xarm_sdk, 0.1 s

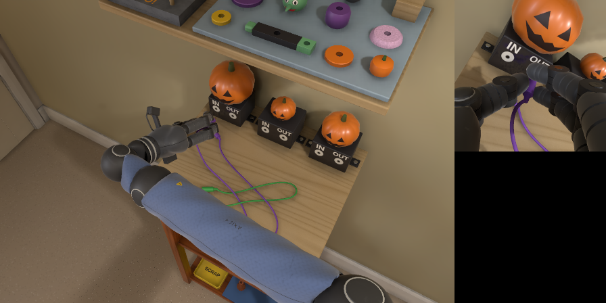R 988 140 86, 86 -36 -37, -13 -85 51, 0, tips 0 -13 176, 15 5 176, -15 13 178. Base. Camera 415 -138 864, 53 21 -82, 33 -95 -3
arm.set_servo_cartesian([987.6, 140.0, 85.9, 125.4, -50.9, 38.7])
arm.set_gripper_position(0)
arm.move_thumb(0.0, -12.7, 176.5)
arm.move_index(15.2, 5.4, 176.3)
arm.move_middle(-15.2, 13.3, 178.4)
base.move(0.0, 0.0, 0.0)

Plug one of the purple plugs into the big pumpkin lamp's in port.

arm.set_servo_cartesian([989.9, 164.1, 67.4, 127.8, -53.4, 38.8])
arm.move_thumb(0.0, -6.7, 173.5)
arm.move_index(15.2, 4.0, 176.2)
arm.move_middle(-15.2, 3.3, 174.4)
base.move(0.1, 0.0, 0.0)
